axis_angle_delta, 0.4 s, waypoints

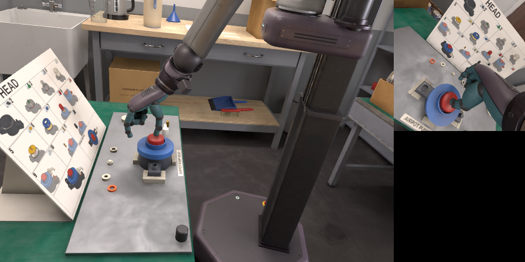R 424 333 110, -2 -1 -100, 90 43 -2, 36, tips 14 11 124, 15 82 125, 6 43 74, -10 40 66, -21 39 60. Camera 198 975 512, 11 -87 -49, -97 -19 12

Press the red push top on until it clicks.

position: -2.0 -1.0 0.8; rotation: 0.42 -0.91 -0.07 1.3; gripper: 3.6; thumb: 0.1 0.1 0.1; index: 0.0 0.0 0.0; middle: 0.0 0.0 0.0; ring: 0.0 0.0 0.0; little: 0.0 0.0 -0.1
